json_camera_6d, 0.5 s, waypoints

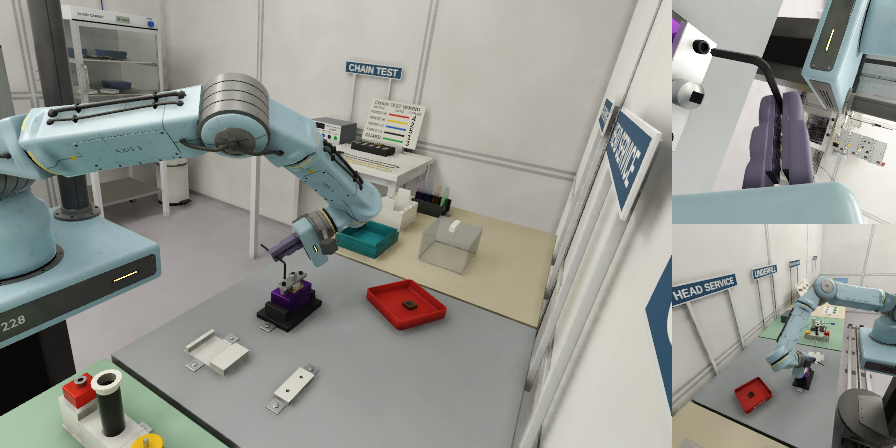R -117 56 786, -84 51 -18, -30 -72 -63, 3. Camera 498, 10 -91 -39
{"arm": {"position": [-0.117, 0.056, 0.786], "rotation": [0.450, 0.472, -0.758, -0.302, -0.719, -0.626], "gripper": 0.003}}

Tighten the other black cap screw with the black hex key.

{"arm": {"position": [-0.116, 0.064, 0.787], "rotation": [0.421, 0.486, -0.766, -0.302, -0.721, -0.623], "gripper": 0.000}}
